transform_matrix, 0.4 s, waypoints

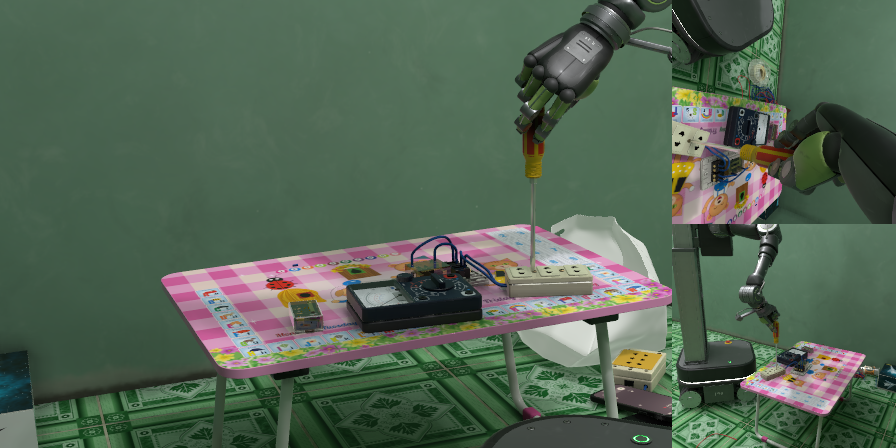R 261 -415 513, 56 -13 -81, 11 99 -8, 16, tips 16 36 112, 25 66 113, 2 69 115, -12 46 59, -26 43 54. Camera -175 918 766, 47 -85 -26, -88 -47 -5
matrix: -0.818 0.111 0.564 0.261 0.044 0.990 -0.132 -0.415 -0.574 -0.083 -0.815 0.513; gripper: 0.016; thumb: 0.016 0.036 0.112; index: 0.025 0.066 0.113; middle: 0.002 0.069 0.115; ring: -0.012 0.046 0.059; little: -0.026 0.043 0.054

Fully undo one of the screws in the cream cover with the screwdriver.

matrix: -0.798 0.284 0.532 0.262 0.189 0.955 -0.228 -0.414 -0.573 -0.082 -0.816 0.521; gripper: 0.001; thumb: 0.023 0.069 0.094; index: 0.023 0.050 0.108; middle: 0.005 0.048 0.105; ring: -0.012 0.047 0.059; little: -0.025 0.043 0.054
